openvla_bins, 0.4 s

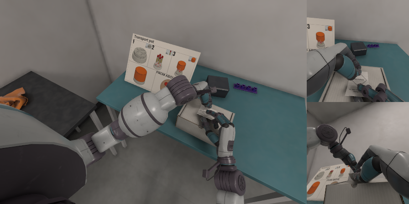R 234 65 630, -34 -60 73, 41 -79 -46, 6, tips 21 39 154, 24 77 155, 9 54 93. L 263 7 688, 56 62 55, -22 75 -62, 0, tips 22 -47 152, 27 -64 155, 9 -55 83. Base. Head 29 50. Camera 674, 0 -64 -77

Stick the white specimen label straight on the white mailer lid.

128 128 128 128 128 128 14 128 128 128 128 128 128 128 128 128 108 146 119 128 128 128 0 128 128 128 128 128 128 128 128 129 128 128 128 128 128
